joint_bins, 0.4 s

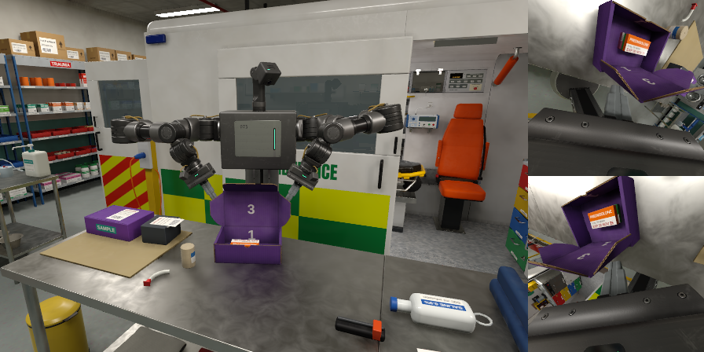R joints 95 47 -91 127 -59 10 -7, 430 -145 202, -1 52 -86, 2 -86 -52, 0. L joints 107 46 -108 129 -47 8 -3, 426 146 202, 2 -51 -86, 1 -86 51, 0. Torso joints 835. Base. Camera 1543 139 586, -96 -8 -26, -8 100 -1

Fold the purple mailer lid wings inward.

127 115 130 125 128 122 136 0 125 115 132 124 129 123 136 0 128 128 128 128
